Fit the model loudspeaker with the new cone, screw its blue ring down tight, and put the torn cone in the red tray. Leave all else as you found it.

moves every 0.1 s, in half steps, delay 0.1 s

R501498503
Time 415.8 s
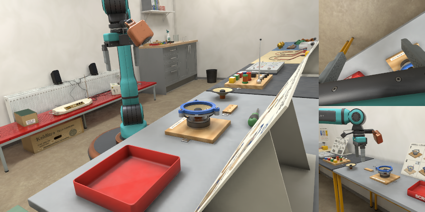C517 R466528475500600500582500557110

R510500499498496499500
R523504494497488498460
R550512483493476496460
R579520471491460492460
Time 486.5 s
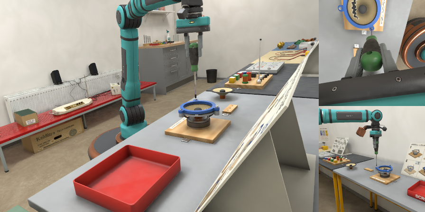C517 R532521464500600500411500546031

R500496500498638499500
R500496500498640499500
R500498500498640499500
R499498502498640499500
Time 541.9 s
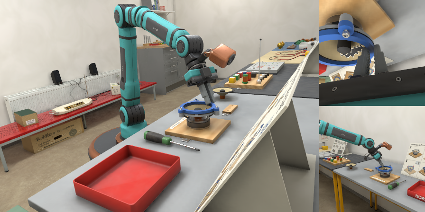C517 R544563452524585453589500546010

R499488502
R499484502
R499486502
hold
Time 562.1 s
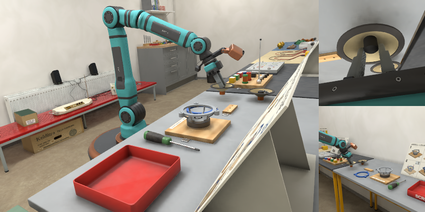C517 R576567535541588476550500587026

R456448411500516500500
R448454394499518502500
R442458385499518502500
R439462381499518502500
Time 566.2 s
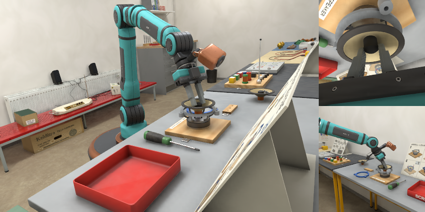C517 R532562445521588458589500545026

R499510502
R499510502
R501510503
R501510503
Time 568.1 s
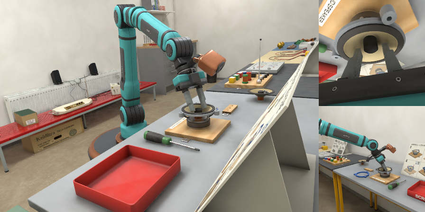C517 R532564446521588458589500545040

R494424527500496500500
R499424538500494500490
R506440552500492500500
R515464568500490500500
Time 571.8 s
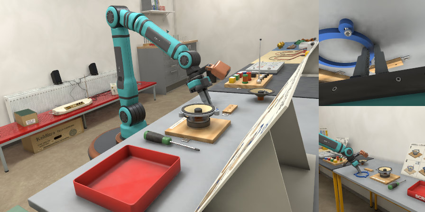C517 R553583506530588464576500565011

R498496499
R498492499
R498488499
R499482502
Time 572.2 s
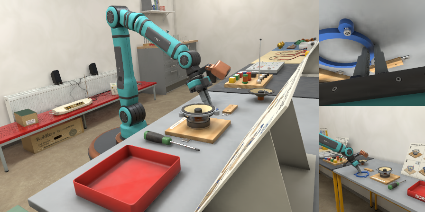C517 R553582506530588464576500565010

R499482502
R499486502
hold
hold
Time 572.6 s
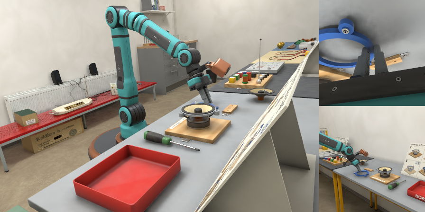C517 R553580506530588464576500565010

R499496502
hold
R499494502
R497486501500502500500
R498472499
R497450493500504500500
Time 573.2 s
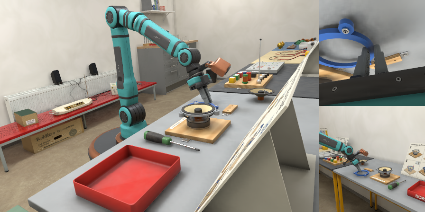C517 R553579506530588464577500564010

R495428485
R494412472500506500500
R491406458500506500500
R490410443500508500500
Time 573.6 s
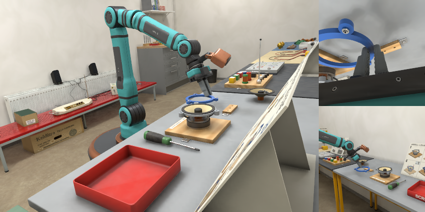C517 R552568503529588464578500563010

R489416430498510499500
R487426415498510499500
R485432404498510499500
R482442390499510502500
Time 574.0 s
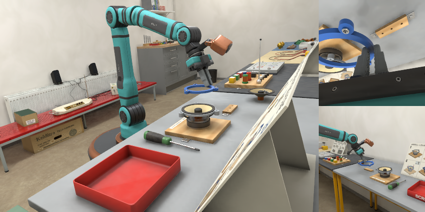C517 R550554489528588462582499558010

R481448384499510502500
R482456382499510502500
R481466387500508500500
R483484398498508499500
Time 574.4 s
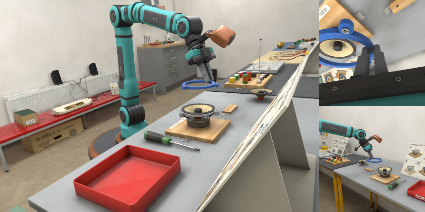C517 R548547472525589461584499554010

R485500411498510499500
R488522427497510501500
R488538442499510502500
R491552456
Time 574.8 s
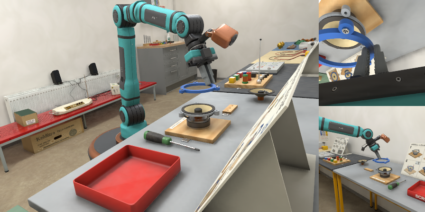C517 R545549456523589460587499549010

R494556470500506500500
R495552482
R497540493498504499500
R498524499
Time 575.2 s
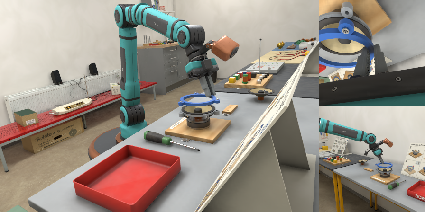C517 R545557452522589459589499547010

hold
hold
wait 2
R499500502
R499504502
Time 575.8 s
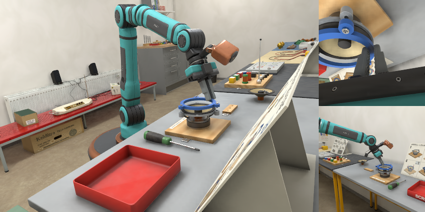C517 R545559452522588459589499546010

R499508502
R499512502
R497512501
R497512501
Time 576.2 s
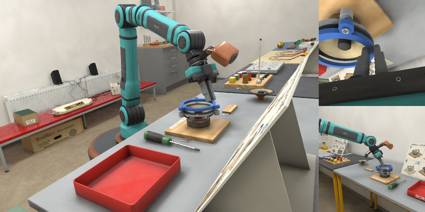C517 R545561452522588459589499546010

R499508502
R499504502
hold
R499500502500500500520
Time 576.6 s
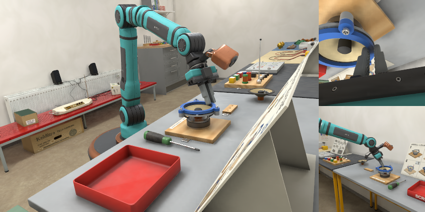C517 R544563452522588459589499546010

hold
hold
hold
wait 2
R498486503500498500500
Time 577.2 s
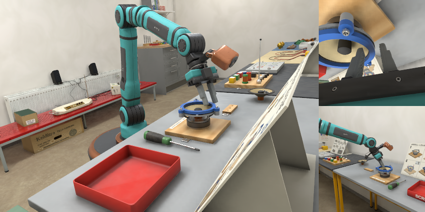C517 R544563452522588459589499546030

R494476506
R485460509498496499500
R475450510498494499500
R461446508498490499500
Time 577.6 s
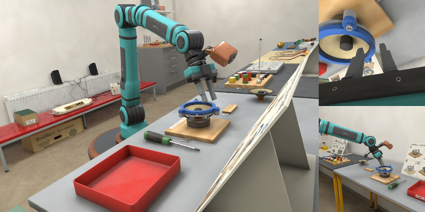C517 R542558452523588459588499548030

R448450502498488499523
R435460493498484499500
R422472484498482499500
R411486475498480499500
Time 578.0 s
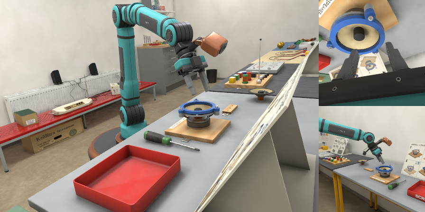C517 R533551452527588460584499555053

R399498467497478498500
R389508461497478498500
R383516459497478498500
R380520457497478498500
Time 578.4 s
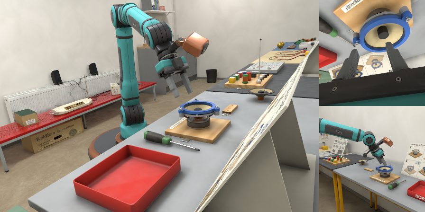C517 R518552447532587462577499564053

R380524457497476498500
R387530461497476498500
R396538465497476498500
R411548468496478499500
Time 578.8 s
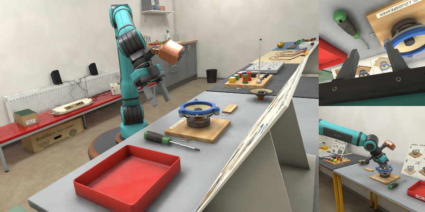C517 R496557439540585466566499575053

R429556470497480501500
R448558473498484499500
R466558475498488499500
R479548481500492500500
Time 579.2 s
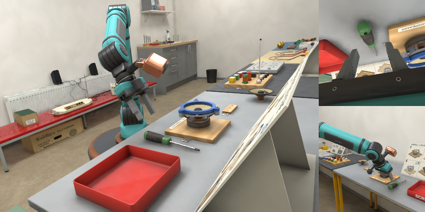C517 R486567434544584469558500582053

R489534488500494500500
R494518494
hold
hold
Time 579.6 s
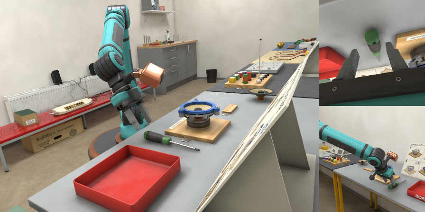C517 R484572432545584471556499583053

hold
R503500502
R507506500
R514516497
R519526496499502502500
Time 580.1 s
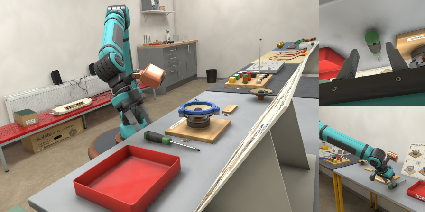C517 R485573431545584471556500583053

R524536492
R525540490
R523536491
R517530492
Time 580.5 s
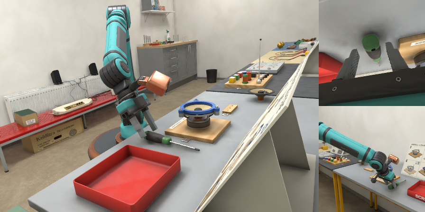C517 R489580429544585470556500583053

R512520496
R509512497
hold
hold
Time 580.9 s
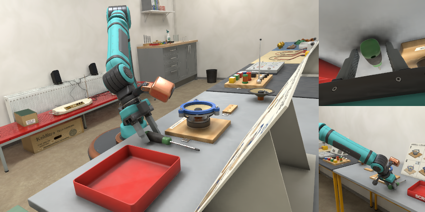C517 R491583428544585470556500583053

hold
R499496502500500500460
R499498502500500500460
R499498502500500500460
R501498503498500499490
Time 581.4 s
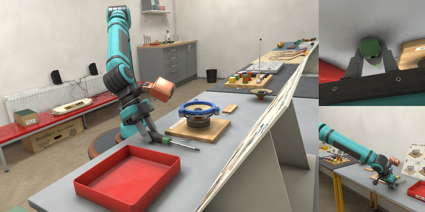C517 R491583428544585470556500583033

R501498503500500500490
R501498503500500500490
hold
hold
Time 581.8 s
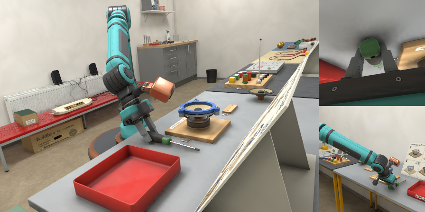C517 R491583428544585470556500583033

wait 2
R501490503
R497480501500498500500
R484460495504490508500
R469442485509478515500
R448422466515458532500
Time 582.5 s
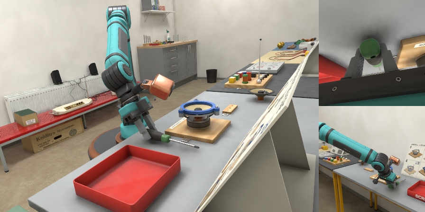C517 R489578428542587474552500585033

R433412449520440546500
R431404433520428561500
R442404428517422569500
R465406434508420572500
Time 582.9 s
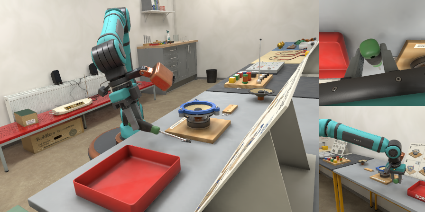C517 R479564418520598496517501599033

R487410443499420574500
R508416459490420573500
R524422475483418570500
R534428499474418569500
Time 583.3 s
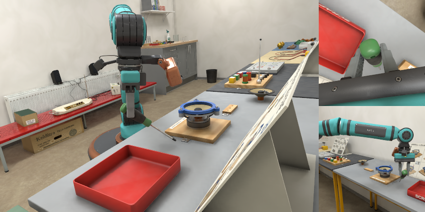C517 R478551410481598493470501595033

R542436520467418565500
R543444547458418561500
R541456568453418553500
R530470585451422545500
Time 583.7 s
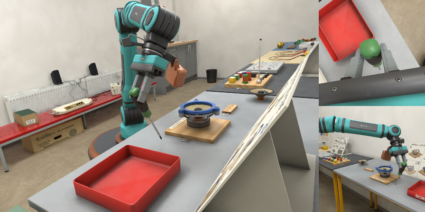C517 R484542415458581459430500571033

R522484591454430534500
R513502575465446525500
R506516552477464513500
R504520527
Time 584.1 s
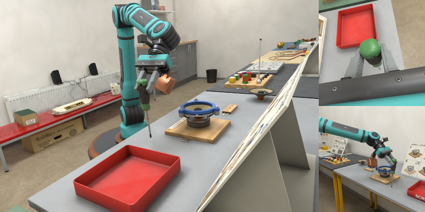C517 R486540426464563431411500546033

R501518513
hold
R499506504500500500500
hold
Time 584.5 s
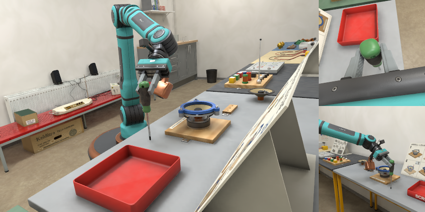C517 R487542428467559427409500541032

hold
hold
R499506502503500499506
hold
hold
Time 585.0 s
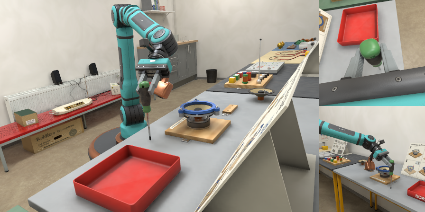C517 R487542428467559427409500541033

R499508502
R499510502504500498500
R499510502508500496506
R497512501517500492500
R498514503529500488500
R498516503537502484506
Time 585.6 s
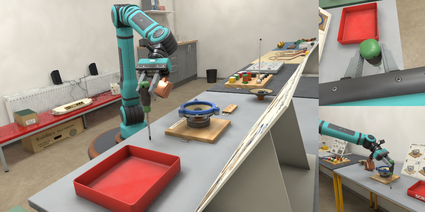C517 R487543428468563429409500541033

R499516504543502483500
R499516504544500481500
R501514506544500481500
R501514506544500481500
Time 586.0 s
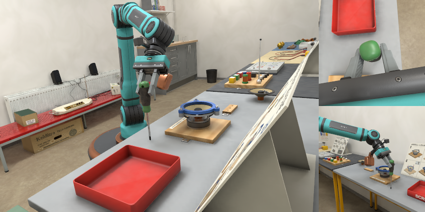C517 R487544429475580445409500541033

R501514506544500481500
R501512506544500481500
R503512507545500482500
R503512507544500481500
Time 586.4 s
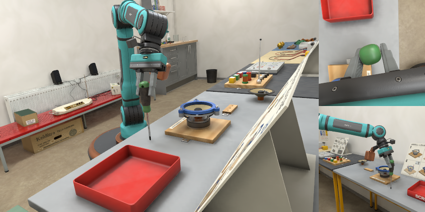C517 R487545429485593465409500541033

R503512507544500481500
R502512508544500481500
R503512507541500481500
R503510507533500486500
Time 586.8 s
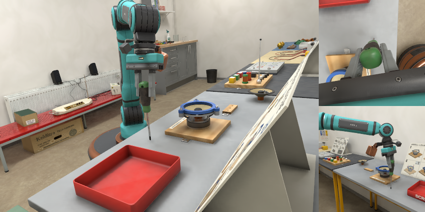C517 R488546430495599488409500541033

R503510507524500489500
hold
hold
hold
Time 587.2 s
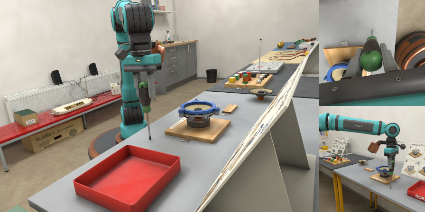C517 R488546430500600499409500541033

R501508503503500499500
hold
hold
R501496503502498501490
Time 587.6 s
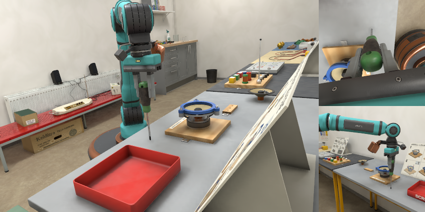C517 R488546431501600501409500541032

R502480504500496500500
R507452504500492500500
R516424505500490500500
R529406507500486500500
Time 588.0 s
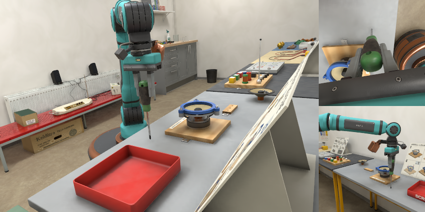C517 R488544431500600501408500539032

R543406507500480500500
R559410508500476500500
R574416511500474500500
R592426513498474499500
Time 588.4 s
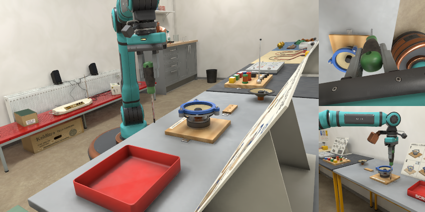C517 R496528431500600502404500528032

R607438516498472499500
R620448517498472499500
R628456517500472500500
R630462517498472499500
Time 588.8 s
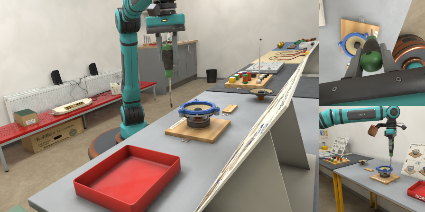C517 R513518433500600501401500512032

R628468517498472499500
R616484517498474499500
R601500514500474500500
R582518511500476500500
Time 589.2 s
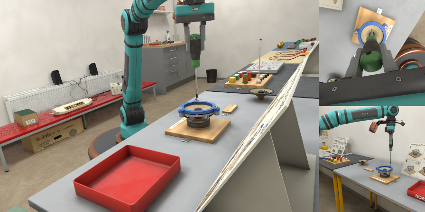C517 R534514435500600500400500497032

R566526510498480499500
R547526509498486499500
R529518507498490499500
R514510504
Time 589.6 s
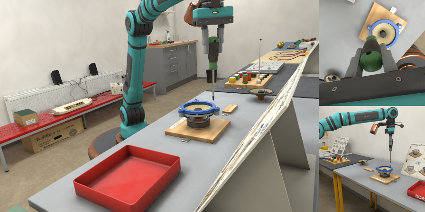C517 R545518437500600500401500486032

R506502502
hold
hold
hold
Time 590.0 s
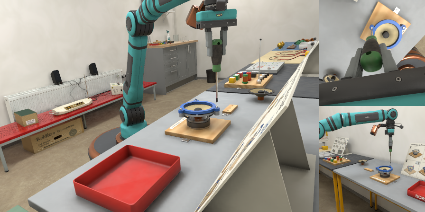C517 R546519437500600500401500484032

R499504502
R498514503
R498522503
R499524504500508500500
R501518503500542500500
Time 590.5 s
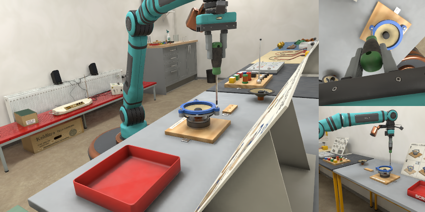C517 R546522437500600500401500485032

R501508503500584500500
R502506501500616500500
R502506501501632498500
R502504501501638498500
